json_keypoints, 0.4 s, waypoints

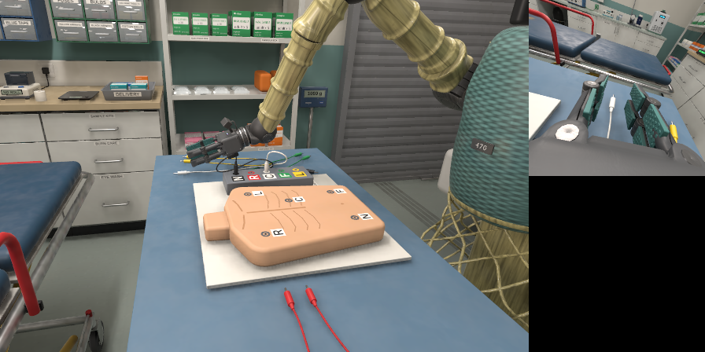R 872 -415 66, 95 -7 -31, -8 -100 -1, 40. Base. Camera 1009 590 435, -32 -86 -40, -94 33 3
{"arm": {"points": [758.3, -406.6, 102.4, 874.5, -385.5, 65.9, 869.8, -445.4, 65.5]}, "base": [0.0, 0.0, 0.000]}

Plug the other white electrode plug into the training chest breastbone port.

{"arm": {"points": [766.6, -407.5, 81.0, 883.3, -386.4, 45.7, 878.6, -446.4, 45.5]}}
